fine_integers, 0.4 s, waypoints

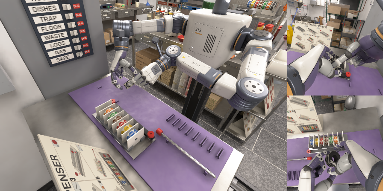R 602 -90 202, -20 64 -74, 80 -33 -50, 74, tips 15 2 124, 24 90 125, 7 91 125, -10 42 61, -21 39 55. L 594 -78 202, 48 -58 -66, -86 -47 -21, 34, tips 15 -12 124, 16 -78 125, 6 -43 67, -10 -40 59, -21 -40 54. Base. Camera 930 323 568, -55 -53 -65, -71 70 4
60199,-9044,20232,-20994,-11973,-1979,7386,1472,182,12434,2383,9033,12538,650,9101,12540,-999,4180,6083,-2120,3897,5477,59376,-7792,20228,22232,-14607,11573,3381,1477,-1207,12434,1560,-7835,12523,620,-4341,6676,-956,-3993,5905,-2140,-4024,5354,0,0,0

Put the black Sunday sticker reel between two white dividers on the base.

60527,-12964,22740,-21241,-12640,-1909,7266,1472,303,12436,2381,9080,12535,643,9147,12510,-997,3967,6461,-2128,3907,5749,60053,-8099,20063,22413,-15158,11105,1919,1584,-2549,12307,1679,-6452,12323,621,-4391,6353,-956,-4092,5753,-2143,-4139,5161,0,10,-1
